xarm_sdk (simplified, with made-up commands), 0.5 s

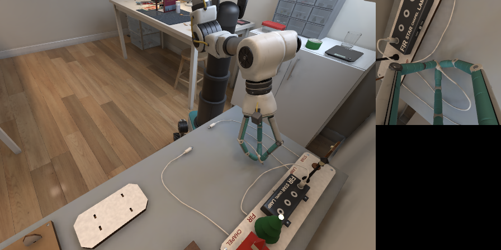R 578 -59 39, 31 17 -93, -82 -45 -36, 7, tips 0 -11 198, 9 5 199, -9 4 199. Base. Camera 853 -349 473, -70 17 -70, 19 98 5
arm.set_servo_cartesian([578.1, -59.0, 39.0, -159.1, 0.1, -61.2])
arm.set_gripper_position(36)
arm.move_thumb(0.0, -10.7, 197.8)
arm.move_index(8.6, 4.5, 198.8)
arm.move_middle(-8.8, 4.5, 198.6)
base.move(0.0, 0.0, 0.0)

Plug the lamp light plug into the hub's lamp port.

arm.set_servo_cartesian([588.9, -61.5, 52.8, -161.2, -8.1, -47.5])
arm.set_gripper_position(91)
arm.move_thumb(0.0, 4.8, 192.4)
arm.move_index(-20.5, -8.3, 184.8)
arm.move_middle(19.4, -7.4, 185.4)
base.move(0.1, 0.0, 0.0)
